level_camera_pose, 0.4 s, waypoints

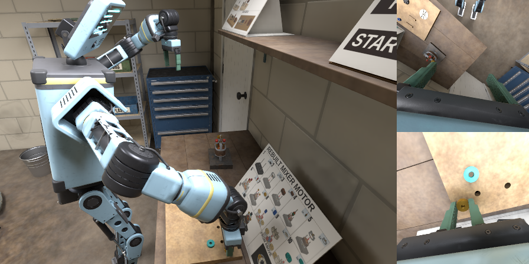R 85 691 456, 1 100 0, -8 0 100, 25. L -133 230 1106, 0 100 0, -54 0 84, 110. Base. Camera 1547, -1 48 88, 100 2 0
R521673364501600500492500600025 L467558527500600500446500584110 B500500500

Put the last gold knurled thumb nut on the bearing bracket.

R521669366501600500488500599012
